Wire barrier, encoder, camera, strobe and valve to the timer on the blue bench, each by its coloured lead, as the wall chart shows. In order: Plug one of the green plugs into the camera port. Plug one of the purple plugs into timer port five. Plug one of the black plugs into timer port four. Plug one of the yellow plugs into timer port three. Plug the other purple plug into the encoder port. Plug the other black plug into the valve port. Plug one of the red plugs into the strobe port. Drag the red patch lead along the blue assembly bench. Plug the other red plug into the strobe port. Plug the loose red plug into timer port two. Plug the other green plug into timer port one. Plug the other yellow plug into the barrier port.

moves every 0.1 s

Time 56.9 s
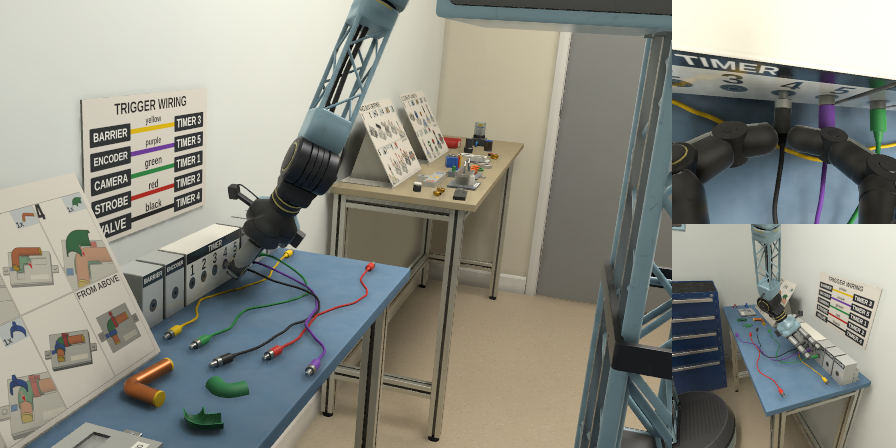C514 R460612589452579538534477591007t500483658i530626656m500513661r470626655e532450591

R497500501507496520500
R494499502505497513500
R491499503502498506500
R489499504
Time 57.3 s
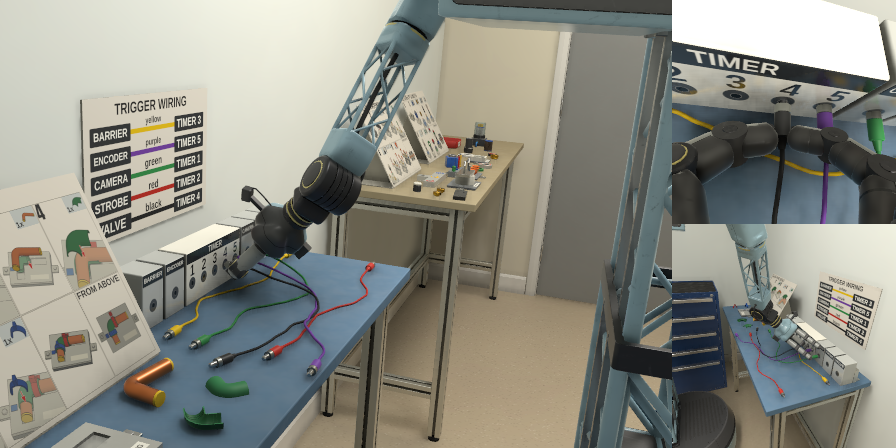C514 R458611590439569540534477591007t500483658i530626656m500513661r470626655e548462593

R489500504500500501500
hold
R493500503
hold
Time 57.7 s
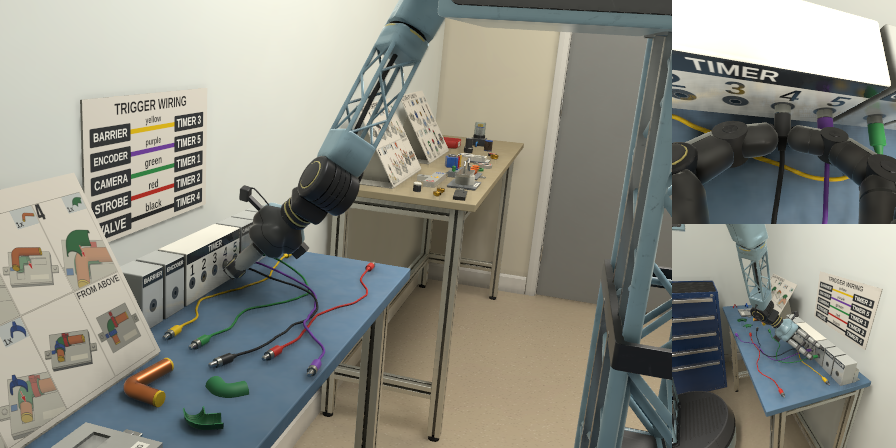C514 R458611590439569540534478591007t500483658i530626656m500513661r470626655e548463593

hold
hold
hold
Re485496498
R494501503e475490497
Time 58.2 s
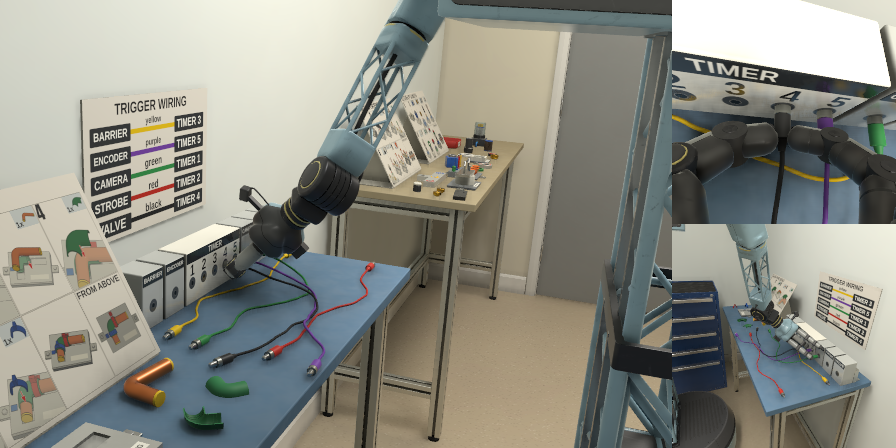C514 R457611590439569540534478591007t500483658i530626656m500513661r470626655e547462593

Re469486496
Re468486495
Re465488493
Re465488492
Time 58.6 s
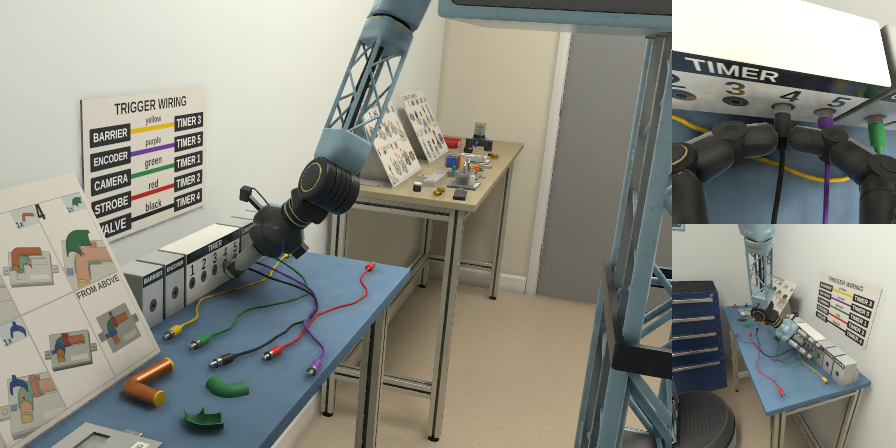C514 R457611590439568540534478591007t500483658i530626656m500513661r470626655e536457591

Re468488492
Re468489491
Re465490489
Re465491488
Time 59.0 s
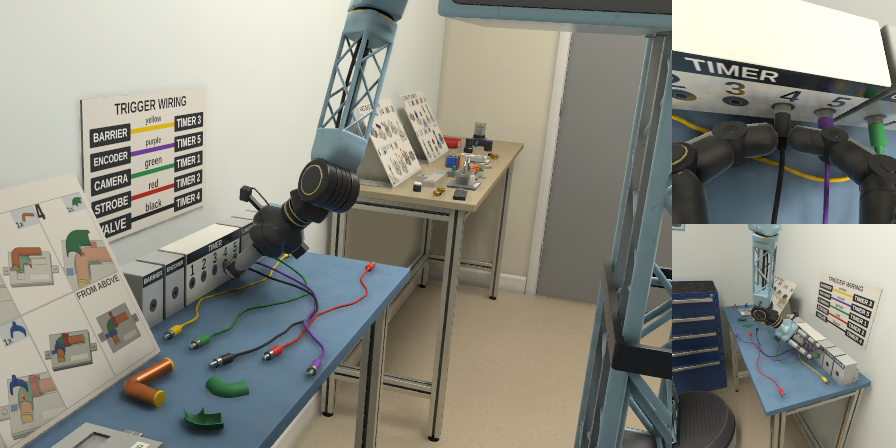C514 R457611590439568539534478591007t500483658i530626656m500513661r470626655e524453588

Re466492487
Re466493486
Rm500481489r500500501e468494486
R496501503t500506497m500491495e476496489
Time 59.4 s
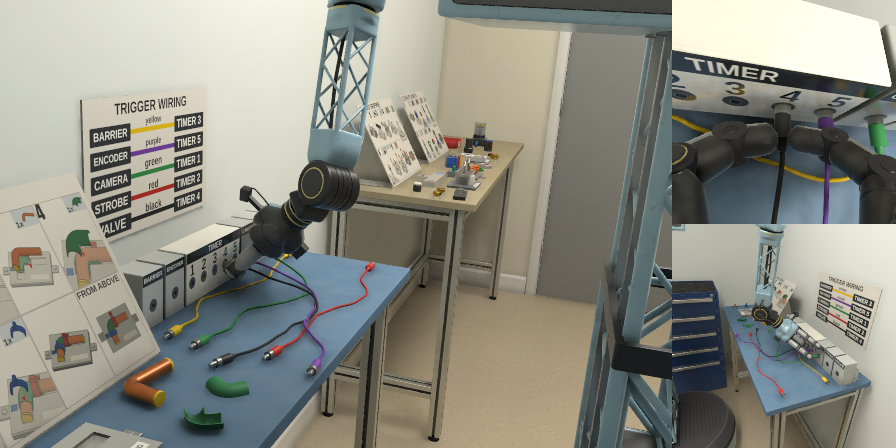C514 R457611590439568539534478591007t500483658i530626656m500513661r470626655e513450584

R499501502t500499500m500499500r500499500e486498495
R501501501m500501500r500501498
R503500500r500501498
R505495499502500499500t500498500m500501500r500501499
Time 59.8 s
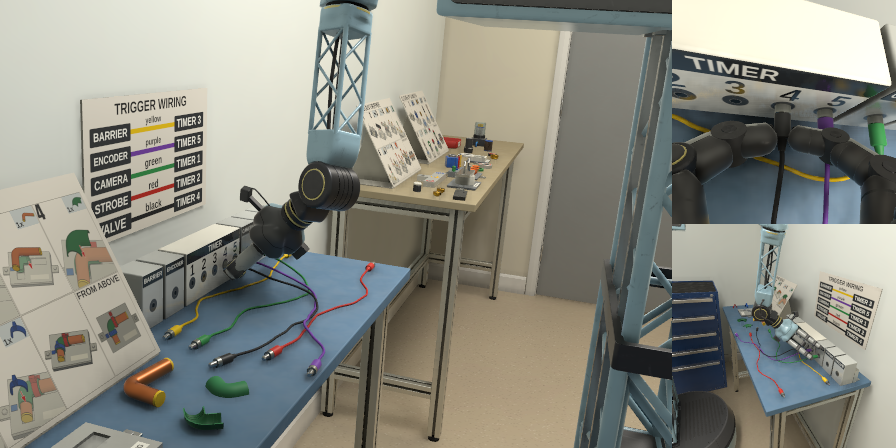C514 R458611590439568540534478591009t500482658i530626656m500514661r470625655e510450582

R507487498504500498500t500498500m500502500
R512480491503504498500t500494500m500506500
R518477481500509498500t500494500i500499501m500508500r500499501
R522477471496513499500t500496500m500506500
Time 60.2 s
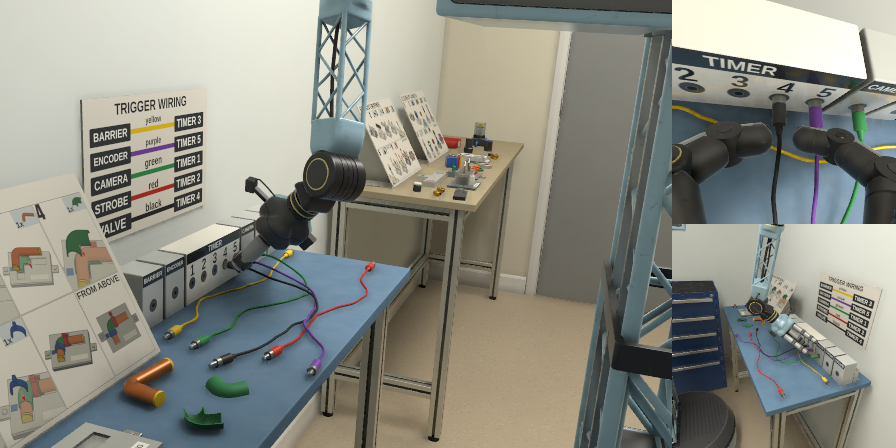C514 R463604586442569545538474589018t500477658i530626656m500519661r470626655e508444581

R523477466494516500500
R521480462493520500500
R518485458492524501500r500500501e488492494
R513491456490526501500e486501492
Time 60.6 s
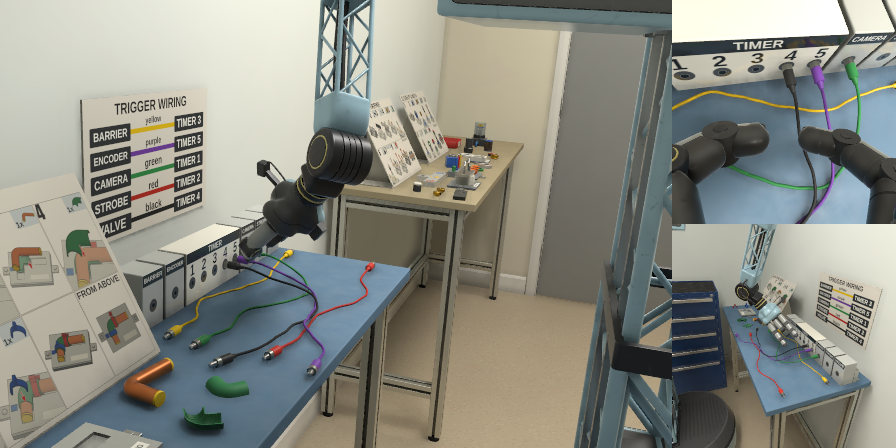C514 R472596572455573551560483578023t500476657i530625657m500522661r470625656e507438581

R509495457490527502500e491506496
R507498459490528503500
R506500460491528504500
R504501459491527505500
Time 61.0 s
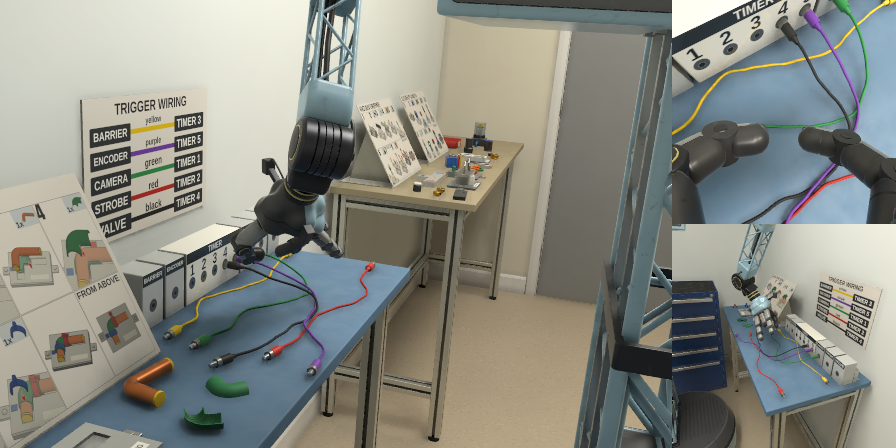C514 R476595555472579555586495551023t500476657i530625657m500522661r470625657e506443580

R503501459492526506500
R504501460493526507500
R504502461493527507500
R504502460493527508500
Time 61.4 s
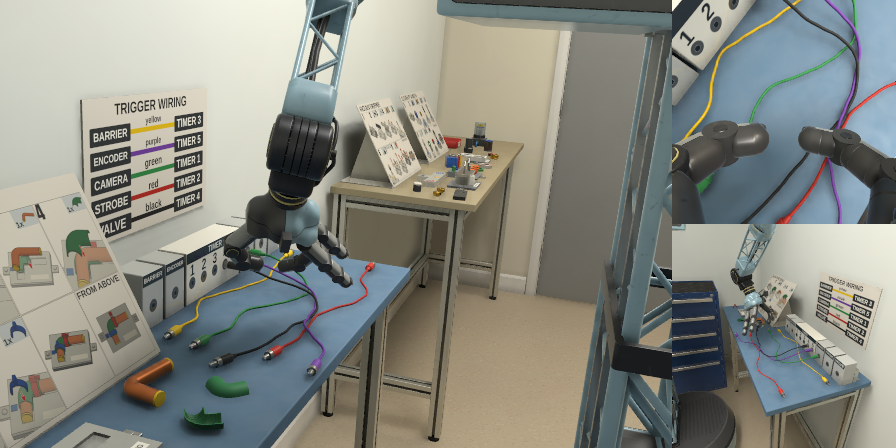C514 R477595539485583554599507516023t500476658i530625657m500522661r470625657e508455581

R503503459494526509500
R504505458496526510500
R503508459497526510500e506554492
R501516465498520508500e504552489
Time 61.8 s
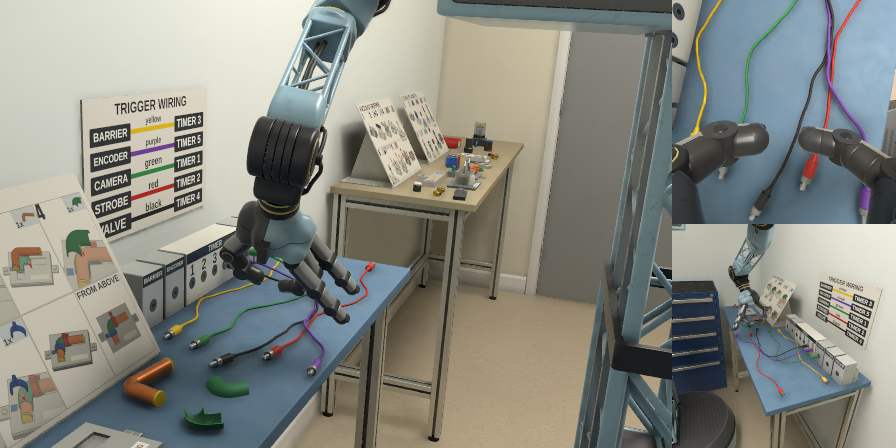C514 R479597522494586551595520478023t500476658i530625657m500522661r470625657e511474579

R499524475499512505500e493538486
R498526486e479515484
R498522495500501501500e478502487
R496515500
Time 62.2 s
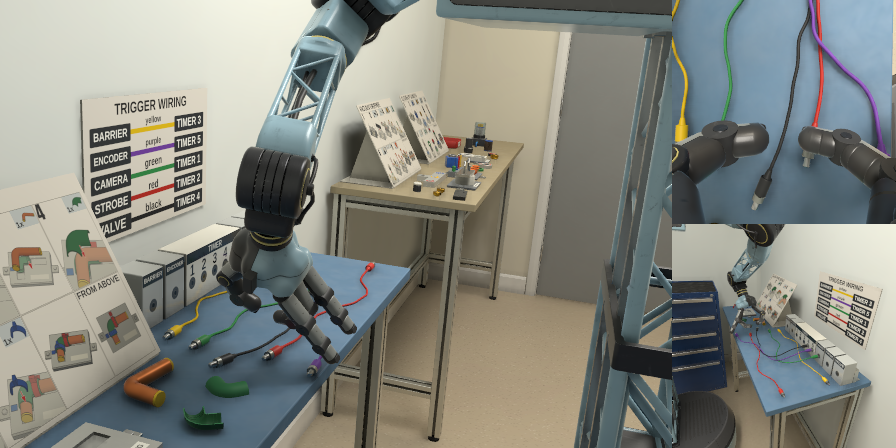C514 R479606515496586552591524467023t500476658i530625657m500522661r470625657e505483574

R493509503
R489503504
R486501505
R485500505
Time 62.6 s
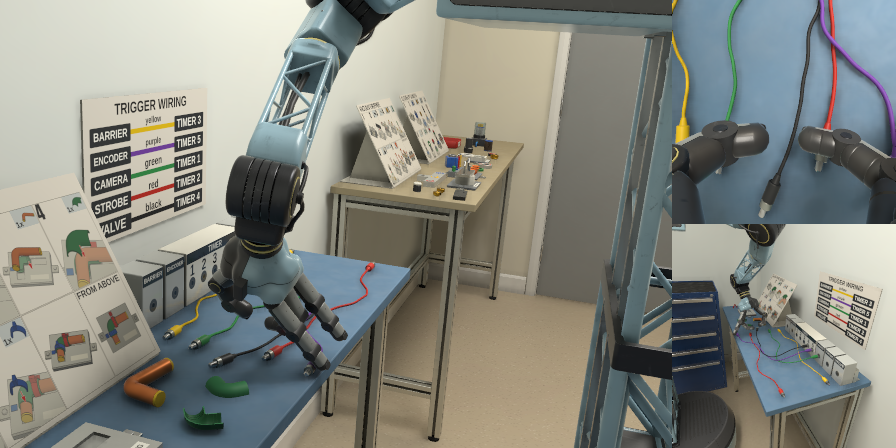C514 R475609517496586551591524467023t500476658i530625657m500522661r470625657e504483573

R485500506r500499501
R489493504r500499500
R497483501r500499501
R502482499r500501499
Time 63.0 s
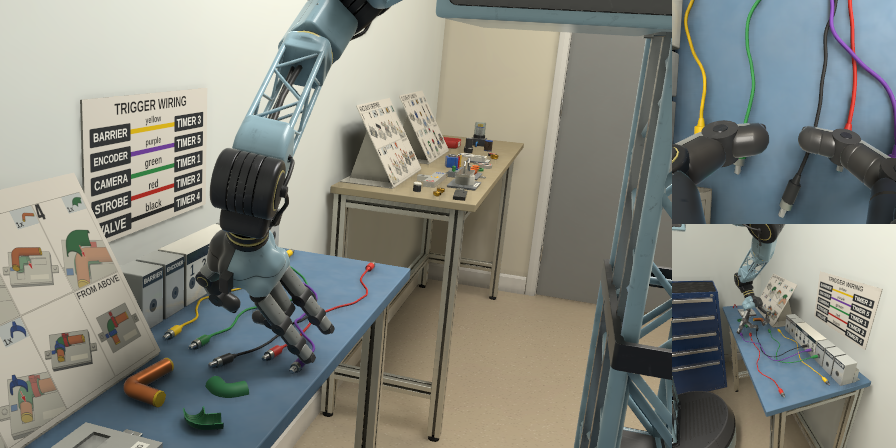C514 R470606518496586551591524467023t500476658i530625657m500522661r470622659e503480573

R502490499r500504496
R500498500r500502498
Rr500502498
Rr500503497
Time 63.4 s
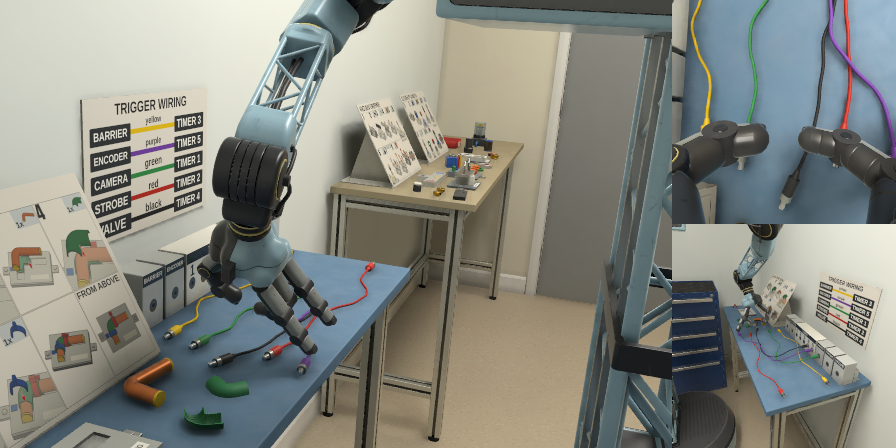C514 R471603518496586551591524467023t500476658i530625657m500522661r470622659e503478574

Rm500499499r500502498
R502496511501494497500t500504500m500495499
R505490525502486494500t500505501
R507488539502482493500t500505500m500496500r500503497
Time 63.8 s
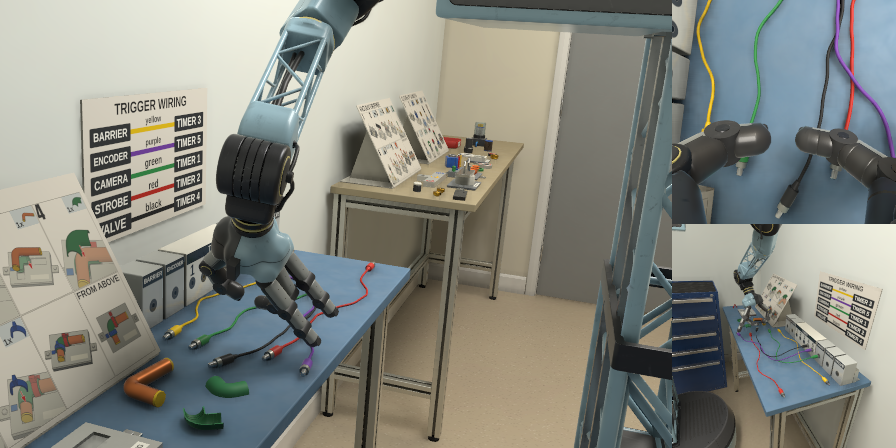C514 R472602522494585552595521476017t500478658i530625657m500519660r470621660e503473575

R509492547502482493500t500502499i500499501m500496498r500502498e513459515
R510497552503484493500t500499500m500500501r500503497
R511499553503485494500t500499500m500499500
R510499554503485495500t500504498i500498502m500493497r500502498
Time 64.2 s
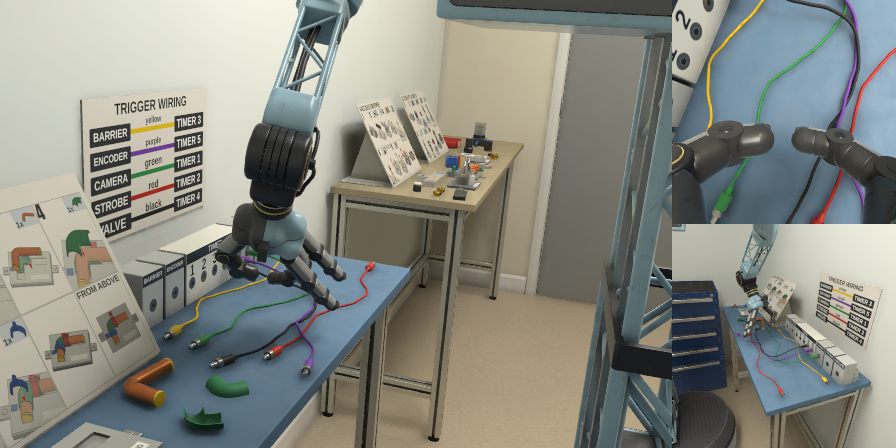C514 R475600542489584553599513500014t500479658i530624657m500517660r470620661e508457581

R511499554503485495500t500501500i500500499m500501500r500504496
R511499555504485495500m500502501
R510499555504485495500i500502498r500503497
R509499555504485496500i500503497
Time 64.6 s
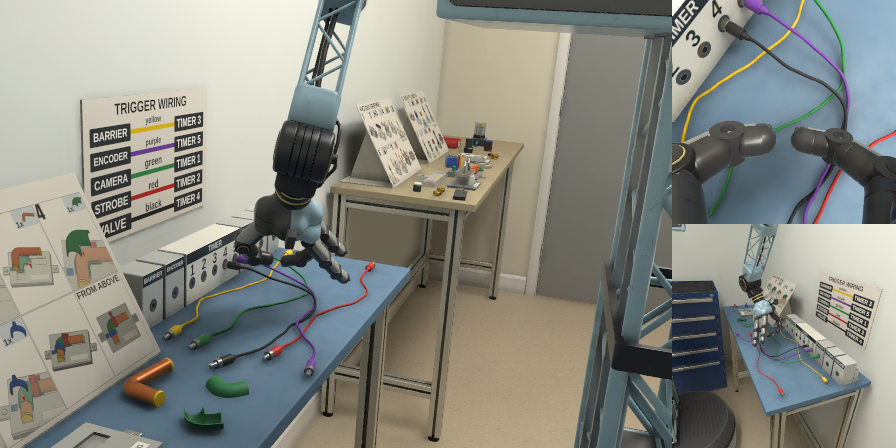C514 R479600565484582555598505521012t500481658i530620661m500516660r470619662e514445584

R510499556504485496500i500503497e519479507
R511500556505485496500i500505496r500503497
R511499556505485496500i500503497r500503497
R511500556505485497500
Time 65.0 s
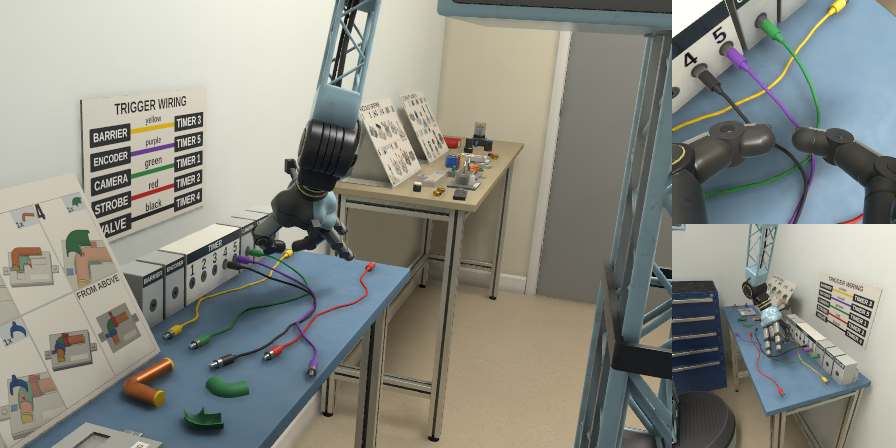C514 R483600587476579556591498542013t500481658i530621660m500517660r470616664e520437587

R510499557506484497500i500505496
R511500557506483497500i500503497
R511501557506483498500r500506495
R511503556506484498500i500505496
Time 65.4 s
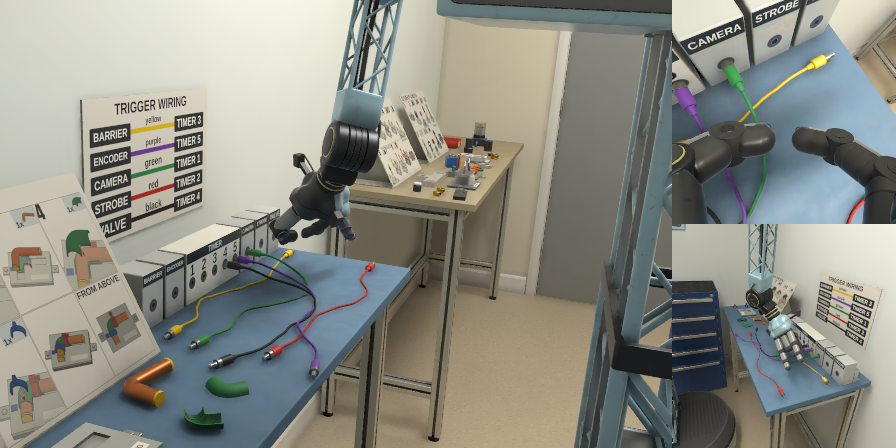C514 R486600611466576556578490561013t500481658i530620662m500517660r470616665e529434589

R511506554506484499500i500505496
R507510550506483499500r500505496
R506514545507482499500i500503497r500505496
R500517533506483500500r500505496
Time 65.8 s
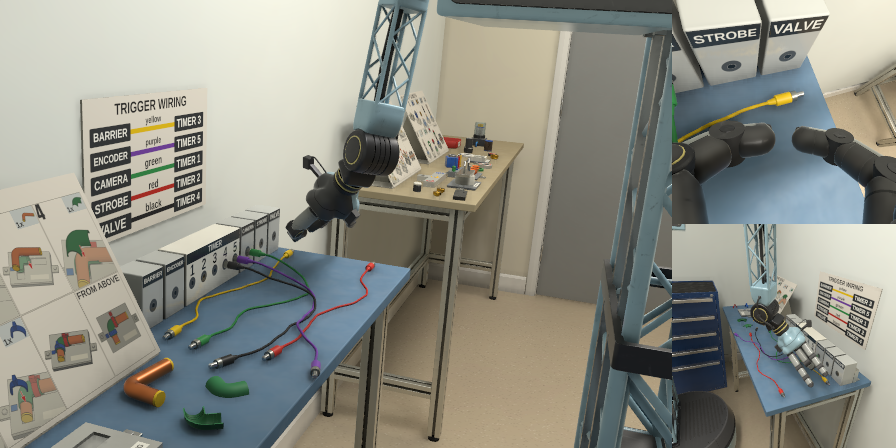C514 R489604631455572553561482577013t500481658i530624658m500517660r470621661e539439592

R494518520506485500500r500504496
R493513508504490501500
R495506502
hold
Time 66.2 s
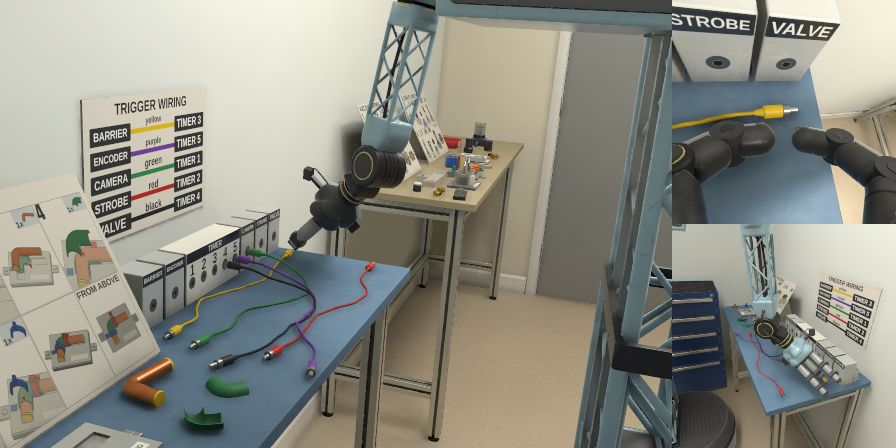C514 R487609637447569550549477584013t500481658i530625657m500517660r470624657e544447594

hold
hold
hold
hold
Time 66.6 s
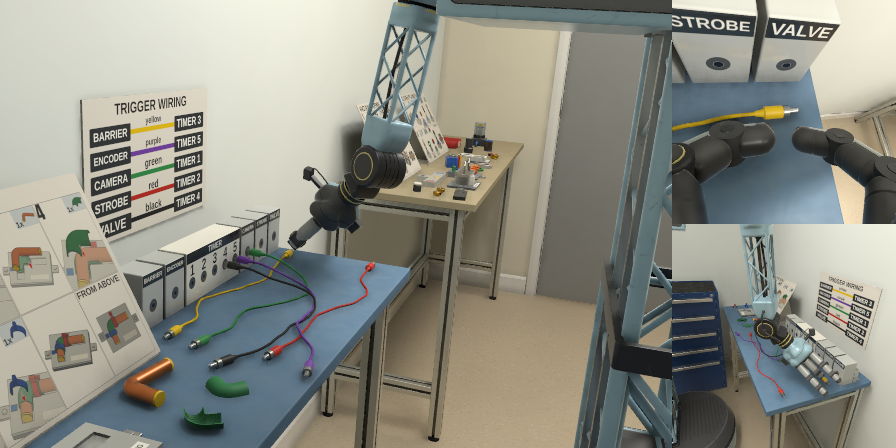C514 R487609637447569550550478584013t500481658i530625657m500517660r470624657e544447594

hold
hold
hold
hold
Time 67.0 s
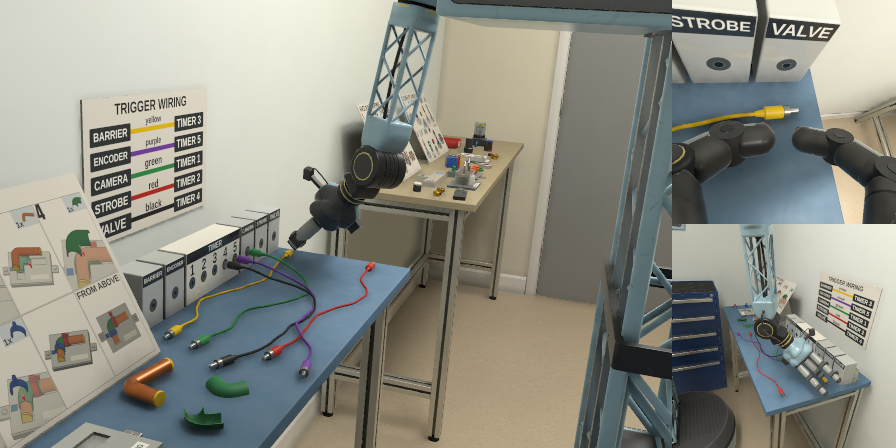C514 R487609637447569550550478584013t500481658i530625657m500517660r470624657e544447594

R499500501
R491503505
R481506510
R475507513
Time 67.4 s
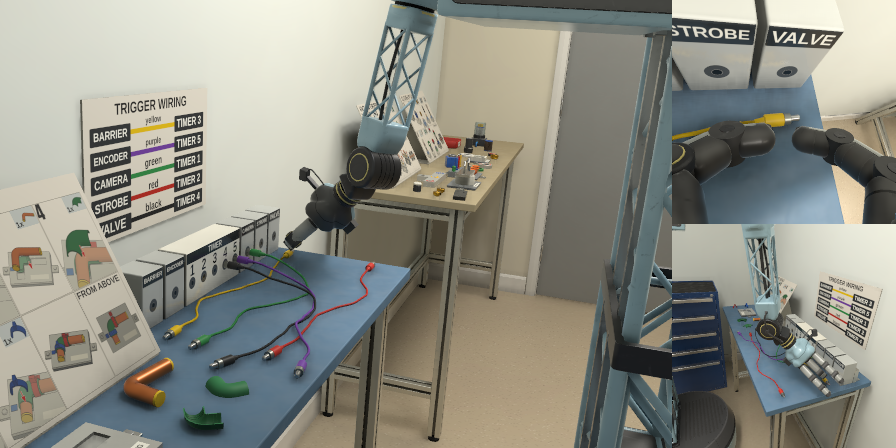C514 R484610639447569550550478584013t500481658i530625657m500517660r470624657e542449593

R475508514
R479510512
R485515509
R494516504
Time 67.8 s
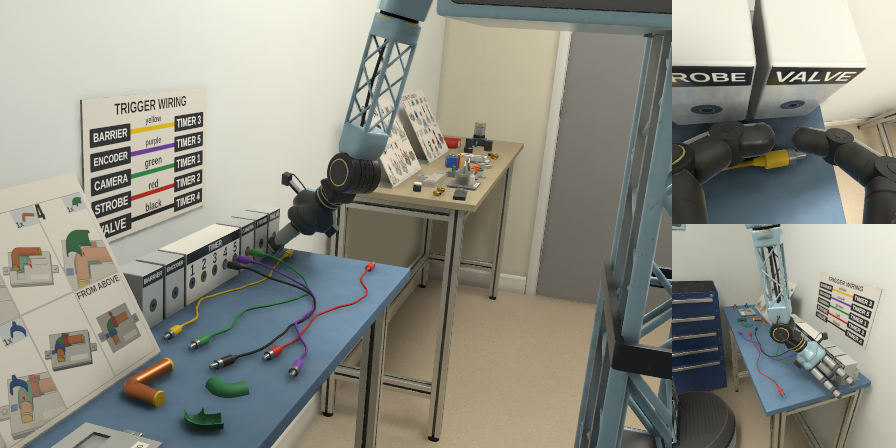C514 R475614644447569550550478584013t500481658i530625657m500517660r470624657e538455592

R502514499
R510508494
R516502493
R522500492
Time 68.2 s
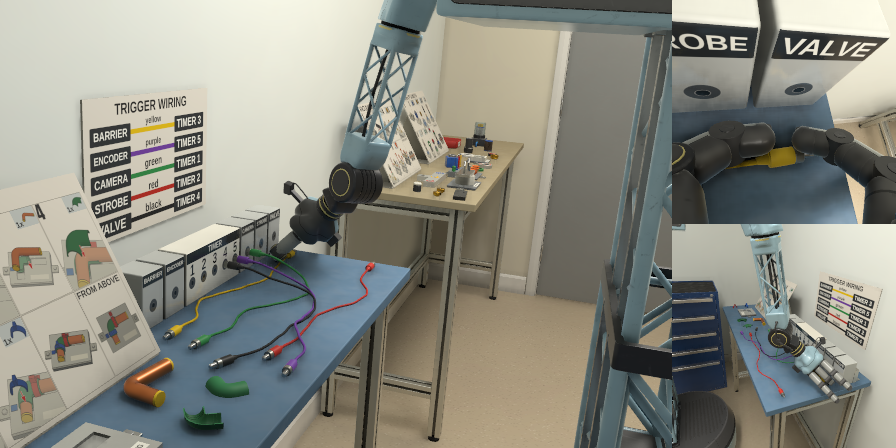C514 R478618642447569550550478584013t500481658i530625657m500517660r470624657e539458592

R526500491
R528500491
R526500491e511496502
R516500495e506497501
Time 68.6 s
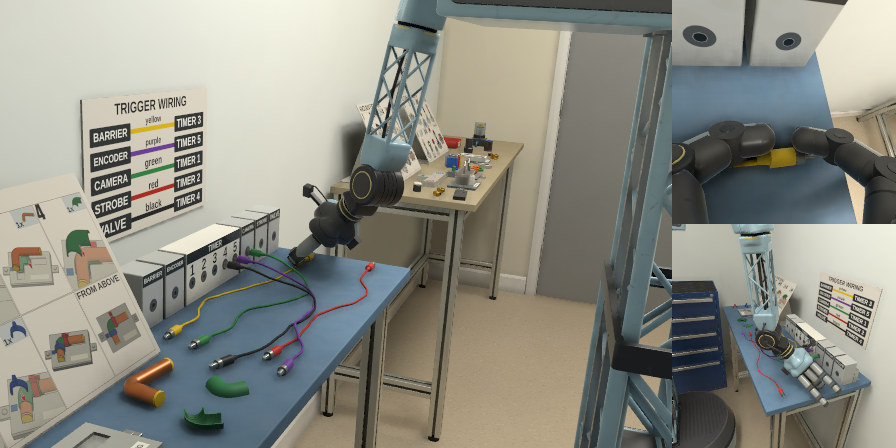C514 R489618639447569550550477584013t500481658i530625657m500517660r470624657e545457593

Re501499500
R500501500
hold
hold
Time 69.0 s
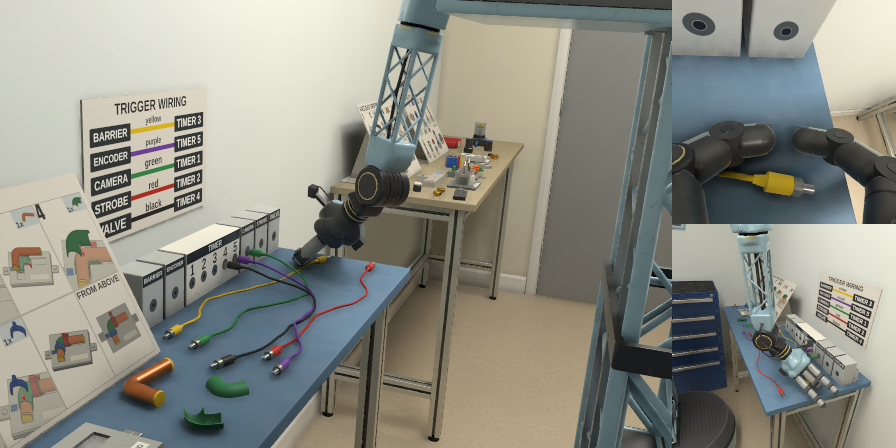C514 R490618639447569550550478584013t500481658i530625657m500517660r470624657e546457593

R500486499499505499500t500497500m500503500
R500473499498511498500t500494500m500505500
R498467498498517498500t500495500
R498473494497522498500t500498500
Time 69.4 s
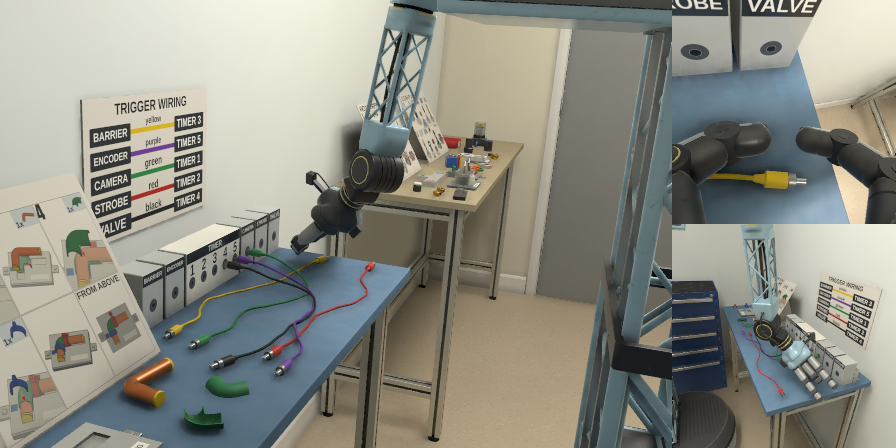C514 R490610638455571555560479577021t500476658i530625657m500521660r470624657e540447593

R497481492496525498500
R497488491495527497500
R498494488495528497500
R497496488495528498500
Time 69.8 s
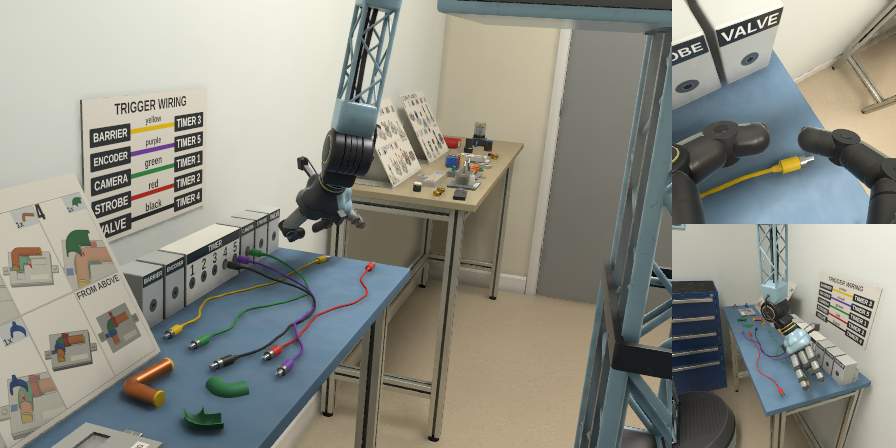C514 R490605635477575562583482553022t500476658i530625657m500522660r470624657e525438588

R497498487495528498500
R497499487495529499500
R498501486495528499500
R501502486495527500500
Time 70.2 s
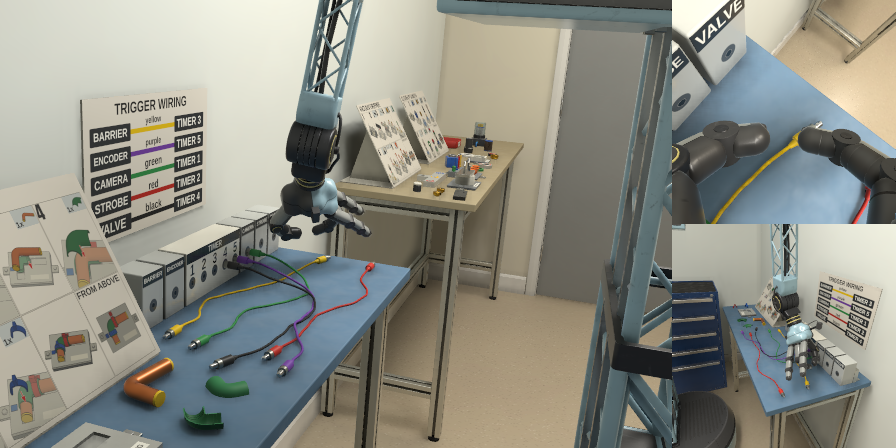C514 R490604630501580561597484519022t500476658i530625657m500522660r470624657e511435582

R502502487495527500500
R501503487494528501500
R498504487494529501500
R499505488495529502500
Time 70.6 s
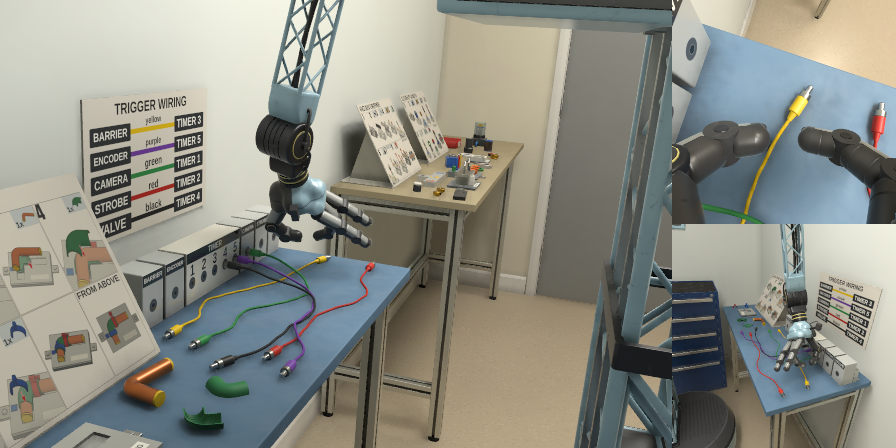C514 R491606625521584550597486483022t500476658i530625657m500522660r470624657e505435579

R500509492495527502500
R502512497496524503500
R499513503497518502500
R497512506498512501500
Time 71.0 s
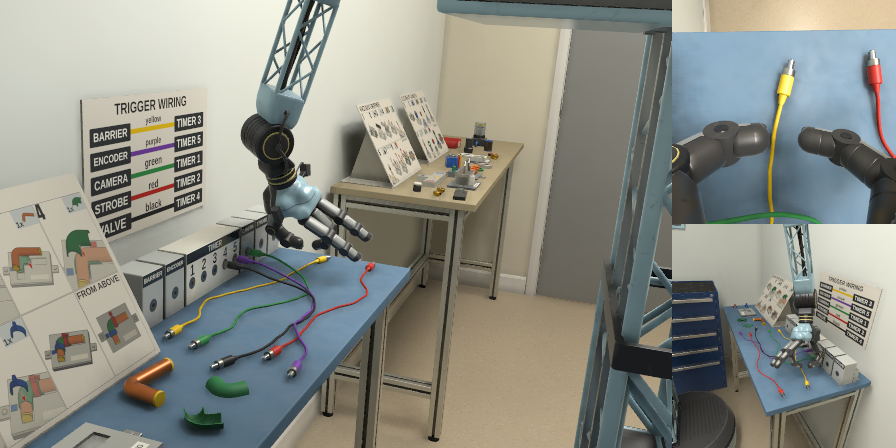C514 R491610623533587537587488452022t500476658i530625657m500522660r470624657e507441581

R495508505499506501500
R498504502
hold
hold
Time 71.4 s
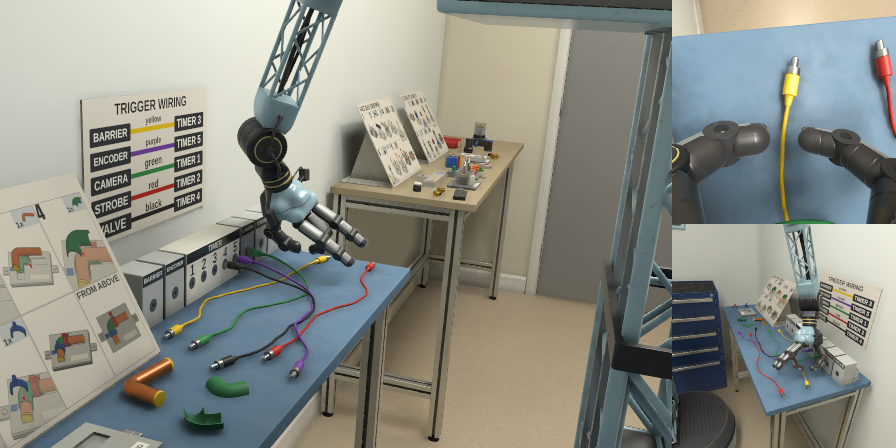C514 R490612624534588534584488448022t500476658i530625657m500522660r470624657e508445581

hold
R509505507500507500500
R517511513500513500500
R517514515500511500500
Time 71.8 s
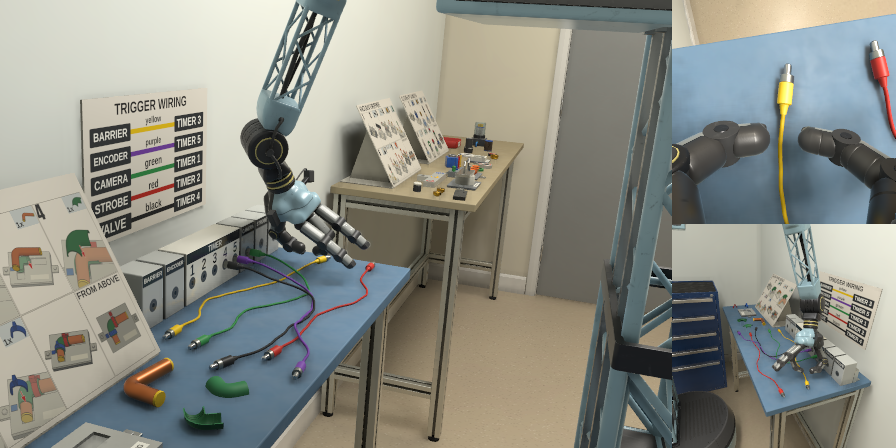C514 R493614626537588531579488440022t500476658i530625657m500522660r470624657e511448583

R510514511
R506511508
R506509505
R504506505
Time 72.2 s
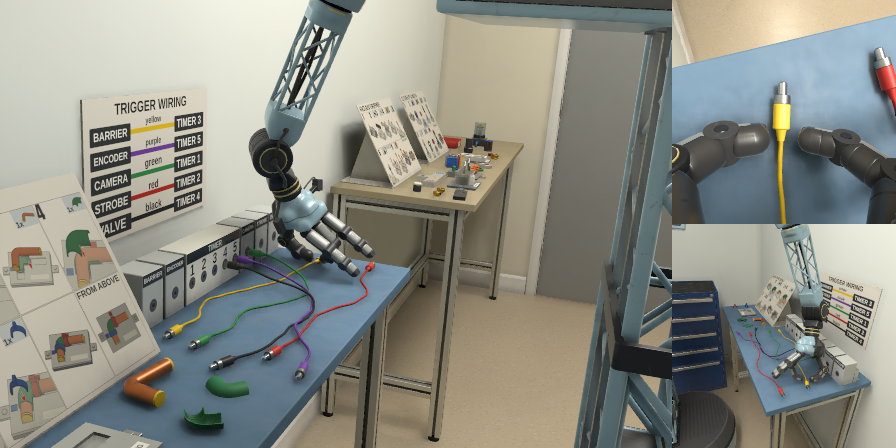C514 R497619630538588530577488437022t500476658i530625657m500522660r470624657e514453584

R502505502
hold
Rt500499501
hold
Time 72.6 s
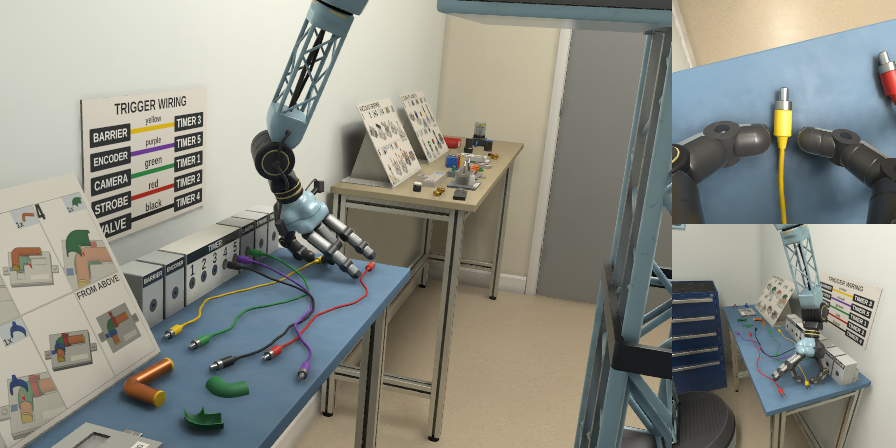C514 R497620631538588530577488437021t500477657i530625657m500522660r470624657e514454584

hold
Rt500503501m500497500
Rt500504501m500495500
hold
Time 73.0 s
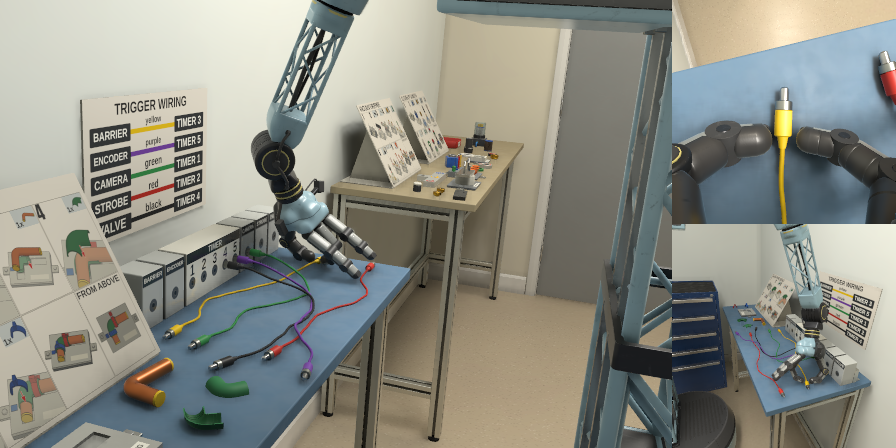C514 R497620631537588530577488437017t500479657i530625657m500519660r470624657e514454584

Rt500503501m500495500
Rt500502501m500495500
Rt500502501m500495500
Rt500503501m500495500
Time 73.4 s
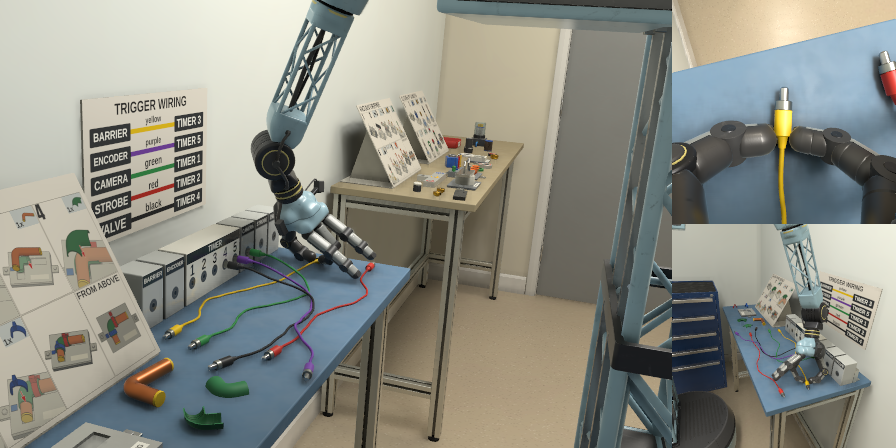C514 R497620631537588530577488438009t500482657i530625657m500514660r470624657e514454584

Rt500499500i500499501m500499499
Rt500501499i500495505m500496497r500495504
Ri500493506r500493506
R500500499t500502499i500493506m500495498r500492506
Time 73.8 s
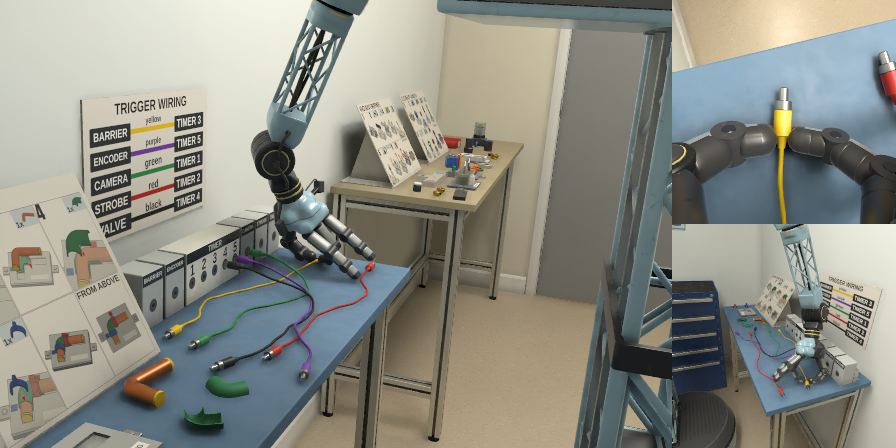C514 R497620631538588530577488438008t500482657i530621660m500513660r470621660e514454584

R500497499i500492506r500492506
R500493499i500492506m500496499r500492506
R500490499i500493505m500498499r500493505
R500487500r500494504
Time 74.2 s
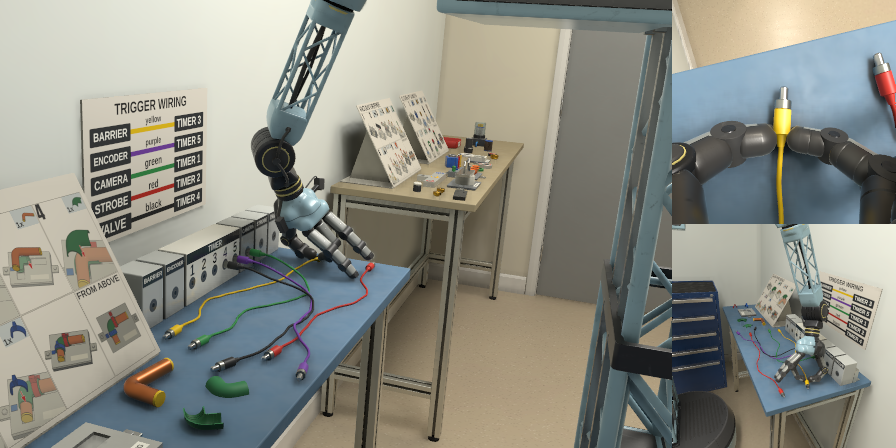C514 R497618631538588530577488438008t500482657i530612667m500513660r470611667e514452584

R500484500i500498501r500497502
R500485500t500502500m500497499
Rr500501500
hold
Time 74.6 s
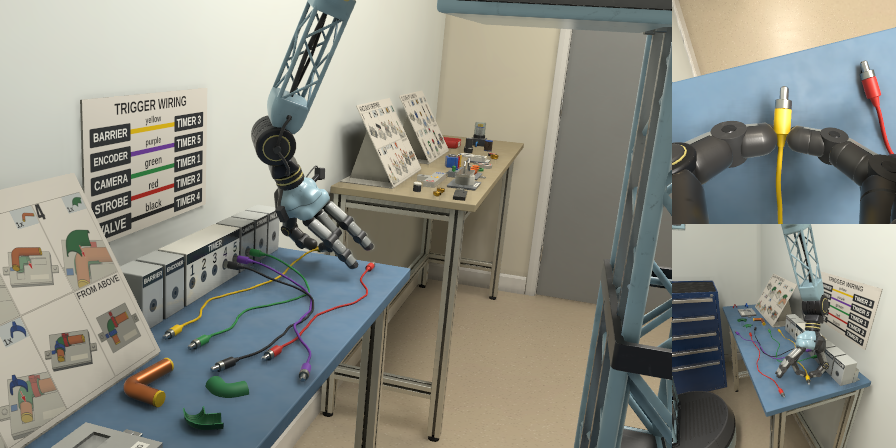C514 R497612631538588530577488438008t500482658i530610668m500513660r470609669e514447584

hold
R500500500
Rt500502499r500501499
hold
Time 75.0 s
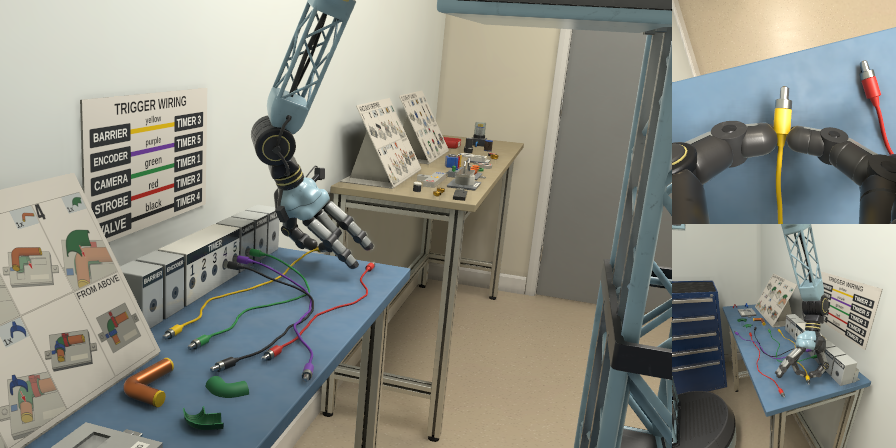C514 R497612631538588530577488438007t500482658i530610668m500513660r470610669e514447584

hold
hold
hold
R498487495500495500500
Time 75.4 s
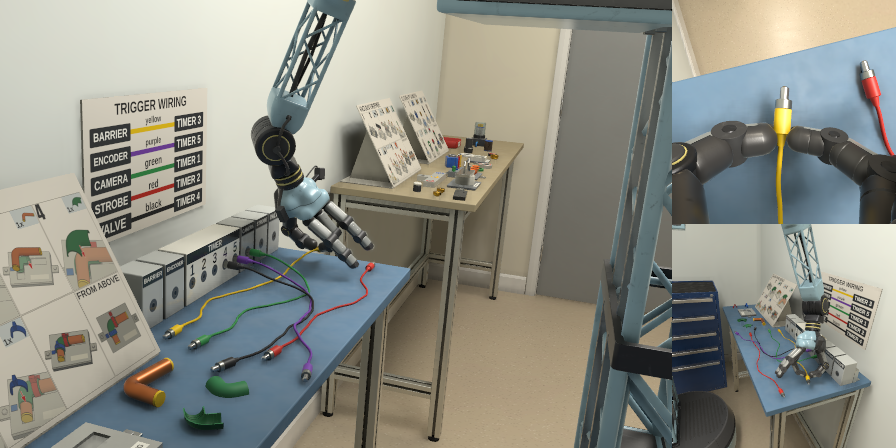C514 R497612631538588530577488438007t500482658i530610668m500513660r470611668e514447584

R495475490500489499500t500504497i500501499m500494497
R492467484500483499500t500507496i500498501m500489494r500497502
R490470478499479498500t500509495i500494504m500486493r500494504e489460491
R489477474499476498500t500511494i500492505m500483490r500492505e486466489
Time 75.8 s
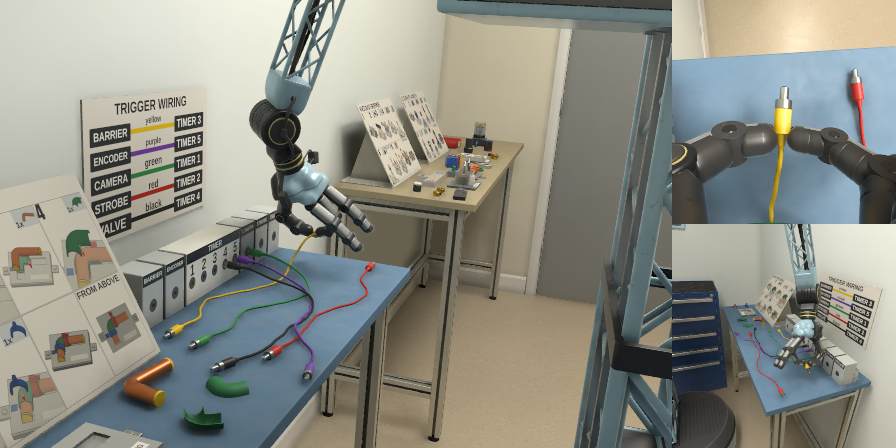C514 R494602625532587537589487456007t500482658i530608669m500513660r470608669e511433582

R487486471500474498500t500512493i500492505m500482489r500493504e484475488
R486492469500473498500t500514492m500480488
R485495468500472498500r500497502
R485498469500472498500i500499500m500479487r500498501
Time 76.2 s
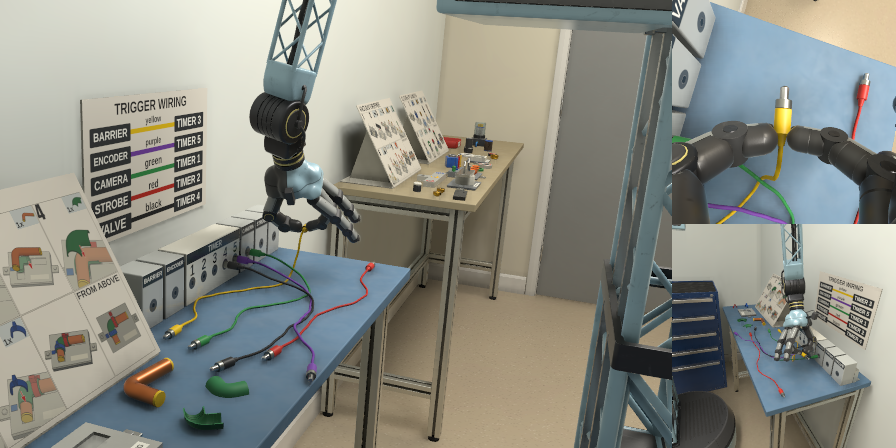C514 R489597613518587547598484492007t500483658i530600674m500513661r470602673e505425577

R485500469500472499500t500514491i500500499m500478486r500499500
R485501468501473499500t500515491i500501499m500477485r500500499
R485501468501473499500t500515490m500476484r500501499
R484502468501473499500
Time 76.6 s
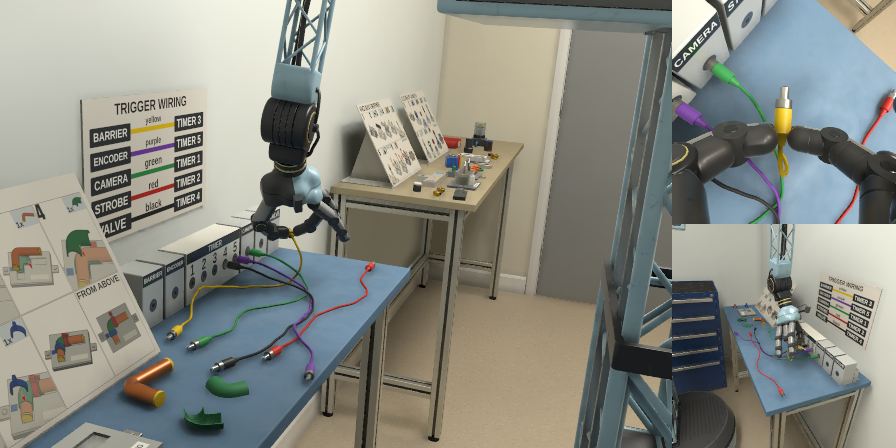C514 R482597601500586551594482529007t500483658i530601673m500513661r470601673e502424575

R485503469501472499500t500516489m500475483
R485506468501472500500i500499501r500499501
R485507468501472500500t500517489m500474482
R485510468501473500500
